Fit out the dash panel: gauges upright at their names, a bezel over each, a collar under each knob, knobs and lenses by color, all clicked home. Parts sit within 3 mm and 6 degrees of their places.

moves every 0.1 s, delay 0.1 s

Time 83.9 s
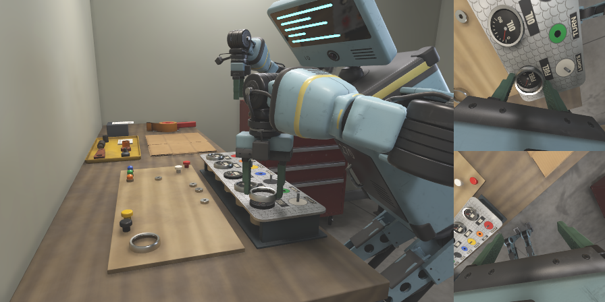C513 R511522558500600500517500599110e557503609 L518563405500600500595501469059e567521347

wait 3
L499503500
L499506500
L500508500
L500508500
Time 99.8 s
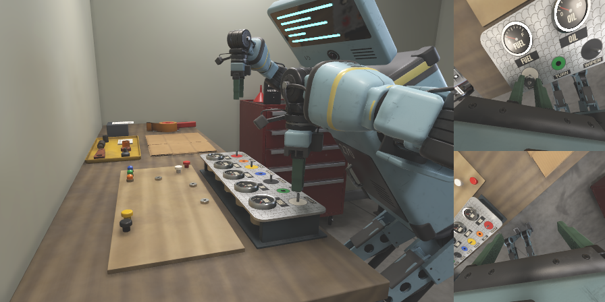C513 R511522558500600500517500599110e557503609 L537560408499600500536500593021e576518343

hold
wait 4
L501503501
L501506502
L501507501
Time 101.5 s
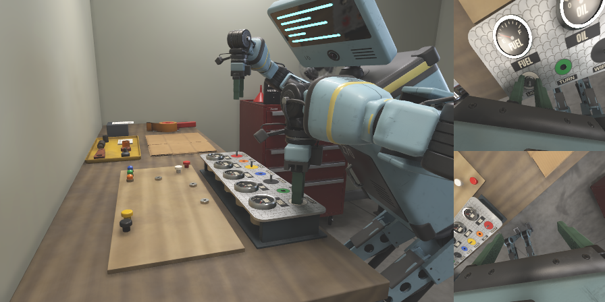C513 R511522558500600500517500599110e557503609 L538567409499600500536500593021e576521343

L500501500500500500511
hold
hold
hold
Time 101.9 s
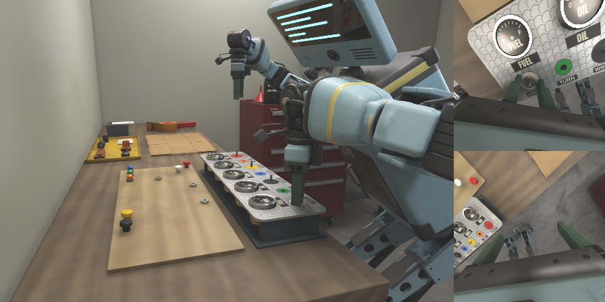C513 R511522558500600500517500599110e557503609 L538568409499600500536500593032e576521343

L500495500
L500487500
L499484500
L499485501
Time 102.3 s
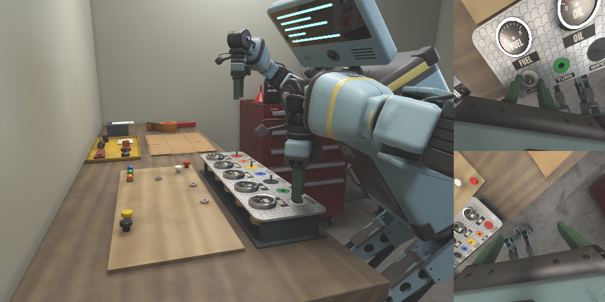C513 R511522558500600500517500599110e557503609 L538564409499600500536500593032e576520343

L489490507499501500506e488490506
L472496516
L456499523500501500500
L448500528
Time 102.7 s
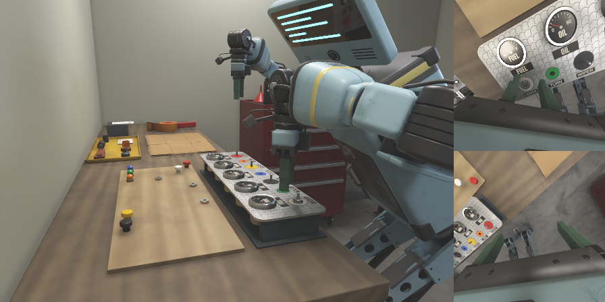C513 R511522558500600500517500599110e557503609 L529561414499600499537501593038e569516347

L444500531500502500500e455493535
L443500532500502501500e458492539
L443502532
L442504531500501501500
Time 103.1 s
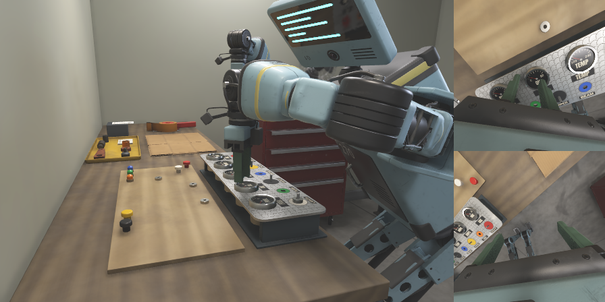C513 R511522558500600500517500599110e557503609 L505561427500600499539501592038e550514362

L450514527501502501500
L462531520
L478536511e488514516
L491528504
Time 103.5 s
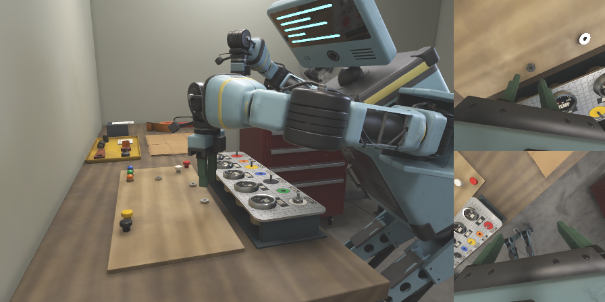C513 R511522559500600500517500599110e557503609 L486570437500600500541500591038e536517378

L498516501
L500507500
L500502500
hold
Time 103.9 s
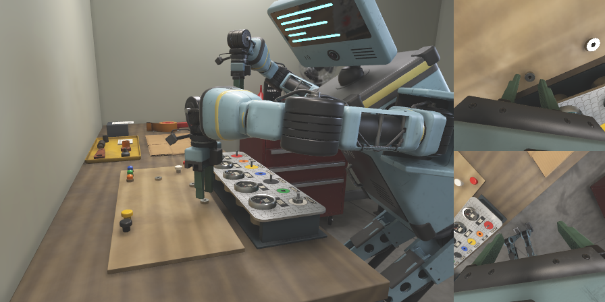C513 R511522558500600500517500599110e557503609 L484576438499600500541500591038e535520380

hold
hold
L500507500
L499513501
L499512501
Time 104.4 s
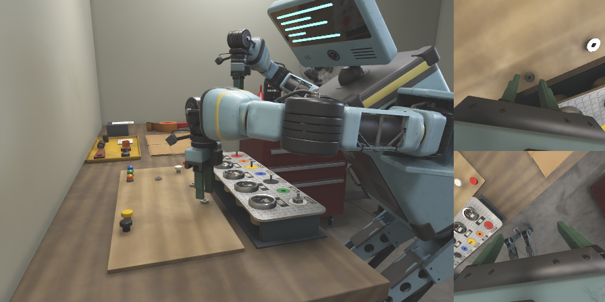C513 R511522558500600500517500599110e557503609 L484578438499600500541500591038e535522380

L500507501
L500504500
hold
hold
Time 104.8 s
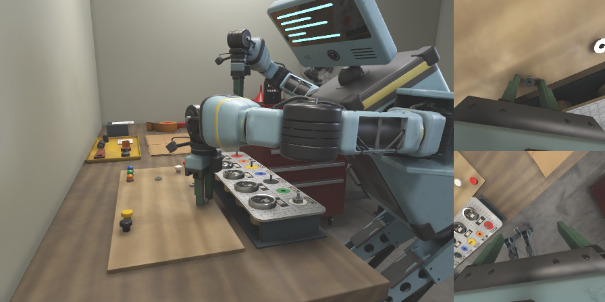C513 R511522558500600500517500599110e557503609 L484581438499600500541500591038e535523380

L500500500500500500462
hold
hold
hold
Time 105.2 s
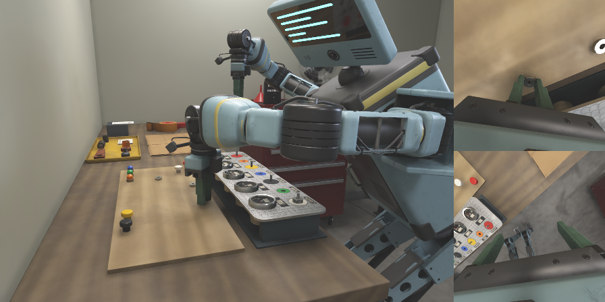C513 R511522558500600500517500599110e557503609 L484581438499600500541500591021e535523380

hold
hold
L501487500
L504473500
L514461502
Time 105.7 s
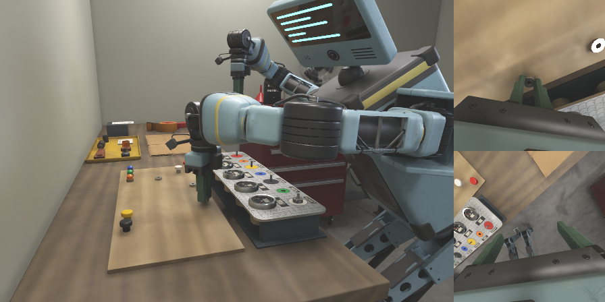C513 R511522558500600500517500599110e557503609 L484577438499600500541500591020e535522380

L526456503e509475492
L538461503
L548472503499500499500
L551486504
